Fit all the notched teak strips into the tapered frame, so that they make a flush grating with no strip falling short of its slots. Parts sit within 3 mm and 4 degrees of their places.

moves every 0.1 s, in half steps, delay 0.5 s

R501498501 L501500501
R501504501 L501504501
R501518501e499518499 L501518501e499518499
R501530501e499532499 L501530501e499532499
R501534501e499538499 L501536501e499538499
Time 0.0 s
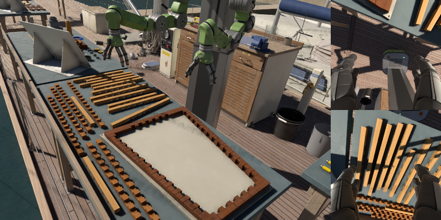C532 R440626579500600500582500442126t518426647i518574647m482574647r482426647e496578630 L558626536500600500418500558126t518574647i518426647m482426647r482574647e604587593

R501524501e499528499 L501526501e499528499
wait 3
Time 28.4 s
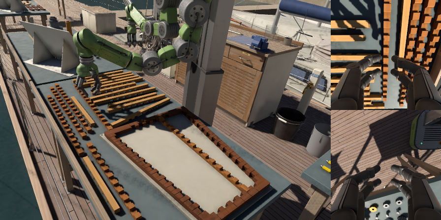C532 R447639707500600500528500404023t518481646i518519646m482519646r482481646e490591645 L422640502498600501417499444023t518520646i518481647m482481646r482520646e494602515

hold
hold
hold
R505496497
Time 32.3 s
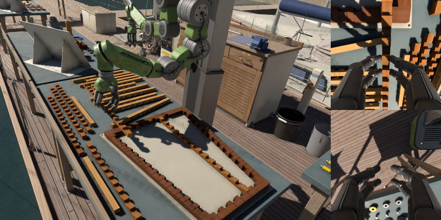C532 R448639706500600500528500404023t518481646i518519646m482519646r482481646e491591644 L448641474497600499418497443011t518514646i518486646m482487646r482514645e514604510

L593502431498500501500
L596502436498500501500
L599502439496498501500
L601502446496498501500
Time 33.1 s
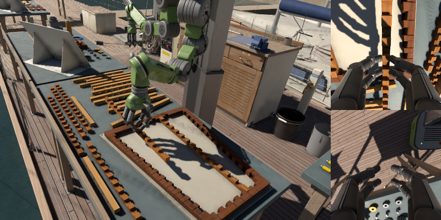C532 R448639706500600500528500404023t518481646i518519646m482519646r482481646e491591644 L486641440493600496418492443011t518514646i518486646m482487646r482514645e527604506

L607510461498498501500
L607512463498500501500
L602512463498500501500
L584510470498500501500
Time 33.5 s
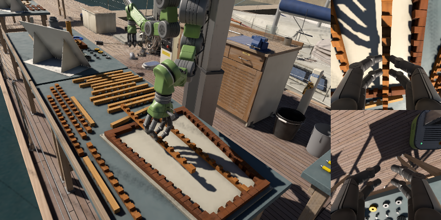C532 R448639706500600500528500404023t518481646i518519646m482519646r482481646e491591644 L504642431492600495418490443011t518514646i518486646m482487646r482514645e532604504

L563506477
L535504487
hold
hold
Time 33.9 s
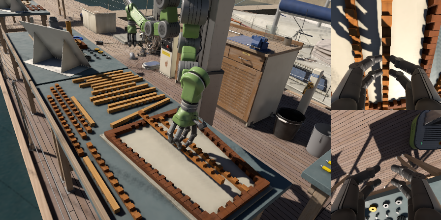C532 R448639706500600500528500404023t518481646i518519646m482519646r482481646e491591644 L529644421490599493419488443011t518514646i518486646m482487646r482514645e537603499

L499498502
hold
hold
hold
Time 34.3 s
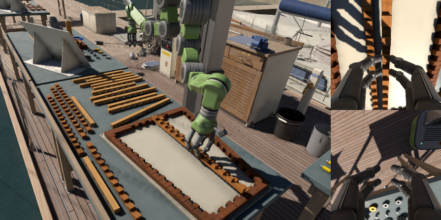C532 R448639706500600500528500404023t518481646i518519646m482519646r482481646e491591644 L543646416489599492419486443011t518514646i518486646m482487646r482514645e540603495

L498500501
hold
hold
L502498501
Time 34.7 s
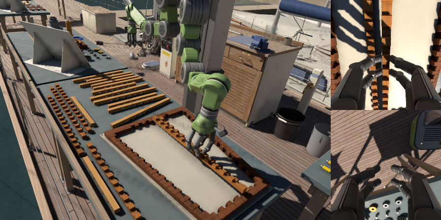C532 R448639706500600500528500404023t518481646i518519646m482519646r482481646e491591644 L543646416489599492419486443011t518514646i518486646m482487646r482514645e540603495

hold
L502502501
L500506500
L500510500
L500512500
L500510500498500499500
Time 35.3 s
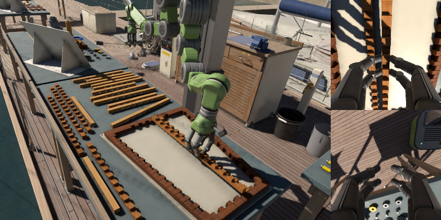C532 R448639706500600500528500404023t518481646i518519646m482519646r482481646e491591644 L543646416489599492419486443011t518514646i518486646m482487646r482514645e540603495

L499506504
L496504507500500500500
L498506508502500501500
L501506502
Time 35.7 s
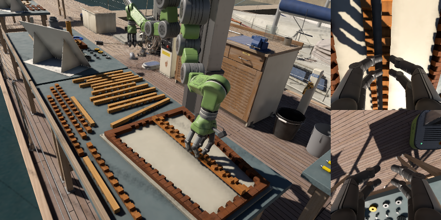C532 R448639706500600500528500404023t518481646i518519646m482519646r482481646e491591644 L542647416489599492419486443011t518514646i518486646m482487646r482514645e540604495

L503508503502500499500
L505510506503500497500
L501512502507500492500
L500512500510500486500
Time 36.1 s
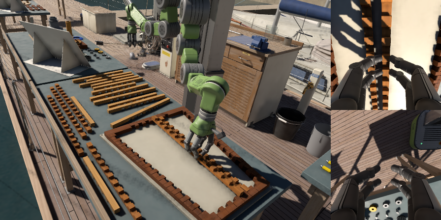C532 R448639706500600500528500404023t518481646i518519646m482519646r482481646e491591644 L542649417489599492419486443011t518514646i518486646m482487645r482514645e540604496

L497510497508500486500
L497508497506500487500
hold
L500500500501500496500
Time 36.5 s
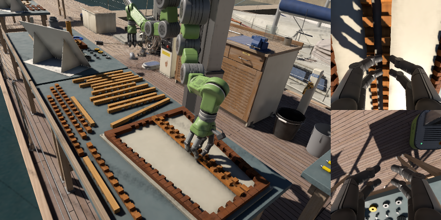C532 R448639706500600500528500404023t518481646i518519646m482519646r482481646e491591644 L542650417490599494419488443011t518514646i518486646m482487645r482514645e540604496

hold
hold
L500502500t500480490i501529484m501528484r501472486
Lt500493497i500511496m500511496r500490496
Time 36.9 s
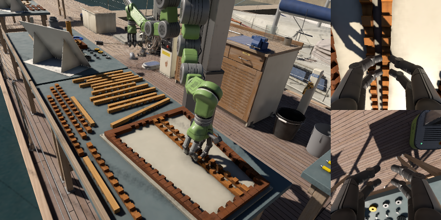C532 R448639706500600500528500404023t518481646i518519646m482519646r482481646e491591644 L542652417499600500418499442011t518513646i518486646m482487645r482514645e539603493

L500500500t500501500i500499500m500500501r500500501
L499498498t500501500m500499500r500501500
L499496498t500501500i500499500m500499500r500501500
L499490498t500502499i500499499m500499499r500502499
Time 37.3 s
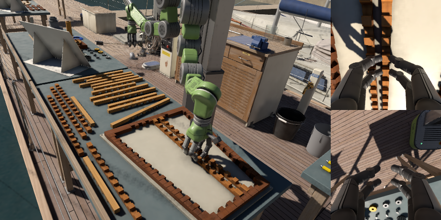C532 R448639706500600500528500404023t518481646i518519646m482519646r482481646e491591644 L542652417500600500418500442011t518514646i518486646m482487645r482514645e538603493

L492472498t500502500
L479454494t500501500r500501500
L447454482t500501501i500499500m500499500
L415466471502498501500t500501501i500498501m500498501r500501501
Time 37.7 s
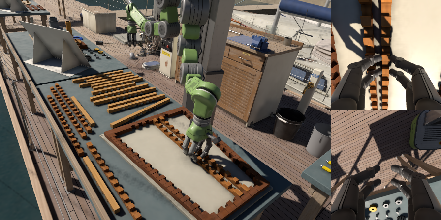C532 R448639706500600500528500404023t518481646i518519646m482519646r482481646e491591644 L542652417500600500418500442016t518515646i518483647m482484647r482516646e538603492

L396478463t500502501m500498501r500502501
L392486462
L392492464i500499500m500499500
Re500502500 L391494466m500499500e455480460
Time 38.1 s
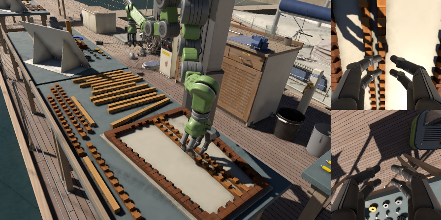C532 R448639706500600500528500404023t518481646i518519646m482519646r482481646e491591644 L538645416500600500418500442018t518517646i518483646m482483646r482517645e538601491

L391496468e452478459
L390496470
L390500470498498501500
L391502468
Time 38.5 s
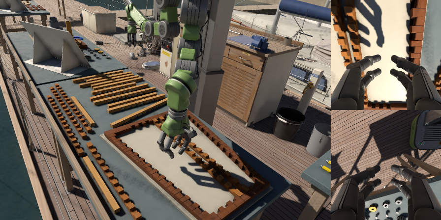C532 R448639706500600500528500404023t518481646i518519646m482519646r482481646e491591644 L520642409501600501419501442022t518519647i518481647m482482647r482519646e531596483

L390508470
L394510471
L413512477
L436510483
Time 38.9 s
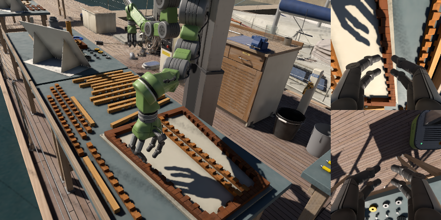C532 R448639706500600500528500404023t518481646i518519646m482519646r482481646e491592644 L496641402501600501419501442022t518519647i518481647m482481647r482519646e520592473

L467506490
hold
hold
L504498501
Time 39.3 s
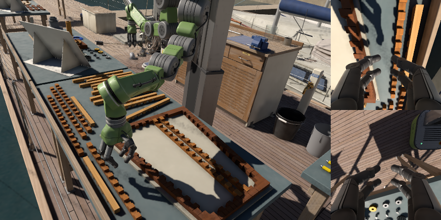C532 R448639706500600500528500404023t518481646i518519646m482519646r482481646e491592644 L471643395501600501419502441022t518519647i518481647m482481647r482519646e507585464

hold
hold
L502524501
L502546501
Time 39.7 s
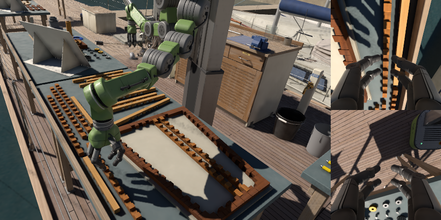C532 R448639706500600500528500404023t518481646i518519646m482519646r482481646e491592644 L464644394501600501419501441022t518519647i518481647m482481647r482519646e502581460

L502550501
L502536501499500502500
L501520502
L502506501
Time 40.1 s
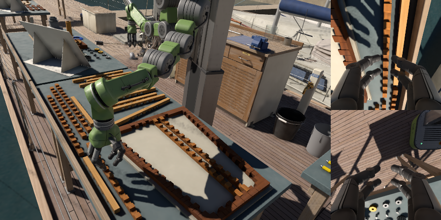C532 R448639706500600500528500404023t518481646i518519646m482519646r482481646e491592644 L464644393500600500419500441022t518519647i518481647m482481647r482519646e502581461

L497498497
L493498496
hold
hold
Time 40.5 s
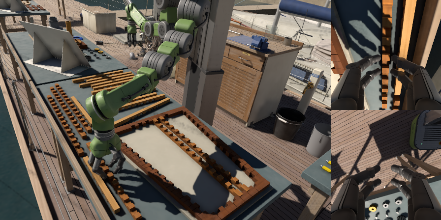C532 R448639706500600500528500404023t518481646i518519646m482519646r482481646e491592644 L464653393500600501419501441023t518519647i518481647m482481647r482519646e502583460

L507500504
L514498508
L512498508
hold
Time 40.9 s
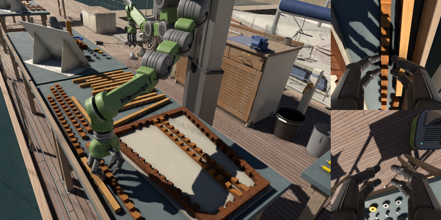C532 R448639706500600500528500404023t518481646i518519646m482519646r482481646e491592644 L463654393500600500419500441023t518519647i518481647m482481647r482519646e501582459

L499500502
L498502499
L498502499
L500502500t500497500i500503500m500503500r500498500
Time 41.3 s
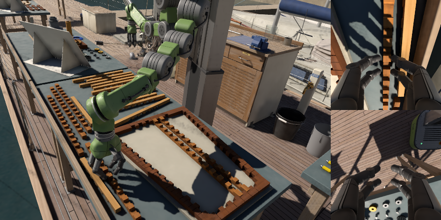C532 R448639706500600500528500404023t518481646i518519646m482519646r482481646e491592644 L465654394500600500419500441023t518519647i518481647m482481647r482519646e502583460

Lt500494500i500505500m500505500r500496500
L504502501m500505500r500495500
Lt500494500i500505500m500505500r500495500
Lt500500499i500500499m500500499r500495500
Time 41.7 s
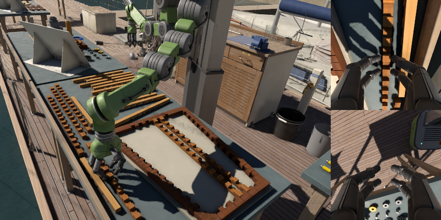C532 R448639706500600500528500404023t518481646i518519646m482519646r482481646e491592644 L464655394500600500419500441023t518519647i518481647m482481647r482519646e502584460

L501500502t500489495i500515494m500515494r500487495
L501498502t500479489i500529485m500529485r500473486
L501486502t500472484i500539476m500539476r500464476
L502474501i500538477r500464477
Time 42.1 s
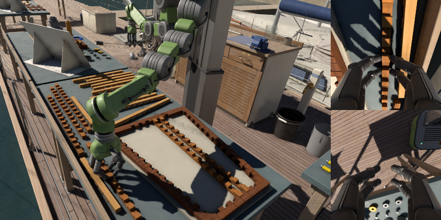C532 R448639706500600500528500404023t518481646i518519646m482519646r482481646e491592644 L464655393500600500419500441016t518515647i518484647m482484647r482516646e502584460

L502460501t500473485i500537477r500465478
L502454501
L501458502
L501468502
hold
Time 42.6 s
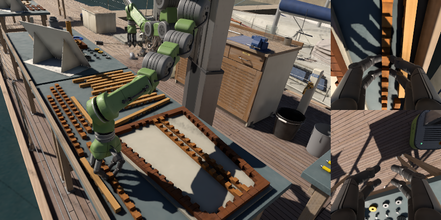C532 R448639706500600500528500404023t518481646i518519646m482519646r482481646e491592644 L464655394500600501419500441012t518513646i518486646m482486646r482513646e502584460

L502492501
hold
hold
hold
